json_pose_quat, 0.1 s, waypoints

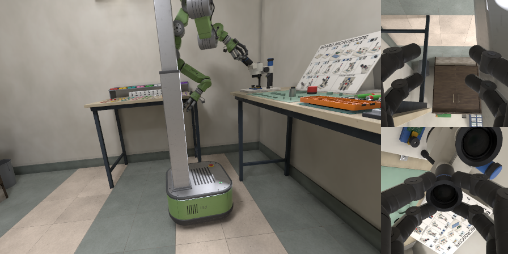R 414 93 1071, 71 -6 -70, 64 46 61, 15, tips 19 -16 145, 18 15 145, -18 16 145, -18 -16 145. L -14 205 732, -67 8 -74, -11 -99 0, 50, tips 18 33 147, 18 -33 147, -18 -33 147, -18 33 147. Base. Camera -150 -1167 943, 11 96 -26, 99 -14 -8
{"right": {"position": [0.414, 0.093, 1.071], "rotation": [0.343, 0.488, 0.783, 0.176], "gripper": 0.015, "thumb": [0.019, -0.016, 0.145], "index": [0.018, 0.015, 0.145], "middle": [-0.018, 0.016, 0.145], "ring": [-0.018, -0.016, 0.145]}, "left": {"position": [-0.014, 0.205, 0.732], "rotation": [0.021, -0.932, 0.050, 0.359], "gripper": 0.050, "thumb": [0.018, 0.033, 0.147], "index": [0.018, -0.033, 0.147], "middle": [-0.018, -0.033, 0.147], "ring": [-0.018, 0.033, 0.147]}, "base": [0.000, 0.000, 0.000]}

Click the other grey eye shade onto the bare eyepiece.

{"right": {"position": [0.420, 0.092, 1.064], "rotation": [0.343, 0.486, 0.785, 0.174], "gripper": 0.000, "thumb": [0.017, -0.002, 0.140], "index": [0.021, -0.005, 0.137], "middle": [-0.015, -0.003, 0.137], "ring": [-0.015, 0.006, 0.135]}, "left": {"position": [-0.012, 0.205, 0.732], "rotation": [0.018, -0.933, 0.049, 0.357]}}
